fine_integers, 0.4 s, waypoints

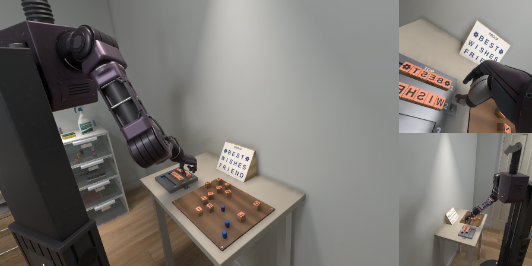R 334 -244 56, 10 12 -99, 75 -66 0, 16, tips 13 19 104, 13 60 105, 5 37 62, -8 34 55, -18 33 49. Base. Camera -355 -658 491, 85 42 -30, 41 -91 -11
33357,-24351,5623,-27973,-12636,-2123,1624,1307,1929,10419,1252,5958,10494,517,3668,6183,-813,3422,5479,-1839,3344,4940,0,0,0

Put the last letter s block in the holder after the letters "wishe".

30609,-37655,4651,-29902,-9458,-252,1663,1318,1911,10421,1240,5849,10489,554,3631,6168,-813,3425,5495,-1732,3242,5001,12,-20,5
